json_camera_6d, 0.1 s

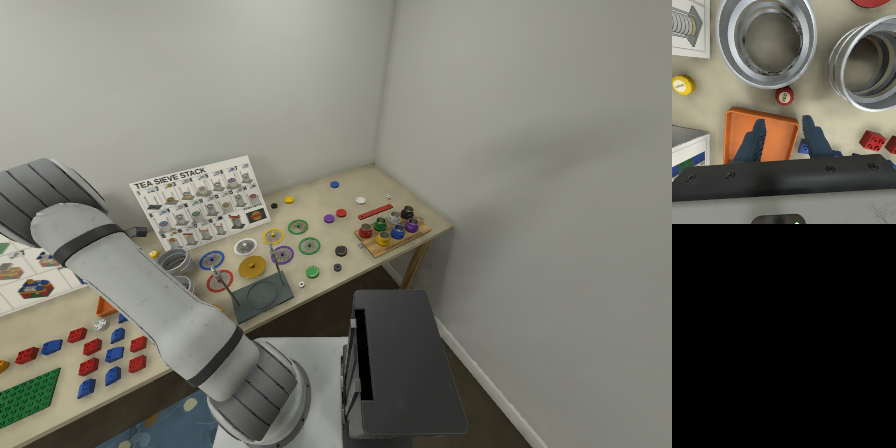R -645 164 732, 0 70 72, 72 49 -48, 44. Base. Head -90 46. Camera 738, 0 -70 -72
{"arm": {"position": [-0.645, 0.164, 0.732], "rotation": [0.690, -0.519, 0.505, 0.724, 0.492, -0.484], "gripper": 0.044}, "base": [0.000, 0.000, 0.000], "head": [-1.579, 0.799]}

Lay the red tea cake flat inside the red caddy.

{"arm": {"position": [-0.640, 0.177, 0.750], "rotation": [0.691, -0.518, 0.504, 0.723, 0.494, -0.484], "gripper": 0.044}, "base": [0.000, 0.000, 0.000], "head": [-1.577, 0.799]}
